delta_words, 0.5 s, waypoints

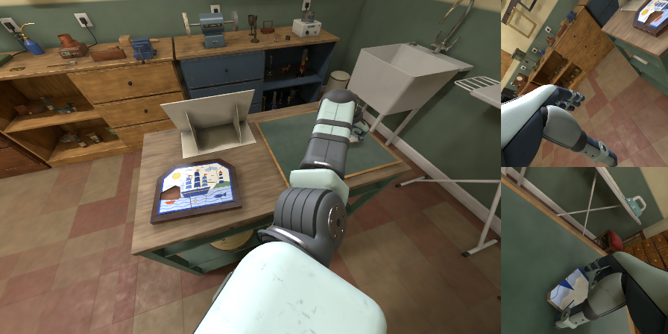R 478 538 584, 0 100 0, 99 0 -14, 53, tips 13 -6 104, 13 84 105, 5 36 62, -8 34 55. L -521 290 -168, -1 100 1, 42 1 -91, 81, tips 13 10 103, 18 -89 104, 3 -90 105, -11 -90 102. Base. Head -55 53. Camera 565, 0 80 61, 100 0 0

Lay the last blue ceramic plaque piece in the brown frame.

R left 1 down 3 away 1 tipaway 0 close 10t500507500i499492500m500500500r500500500 L left 1 near 1 ccw 1 B500500500 E503500
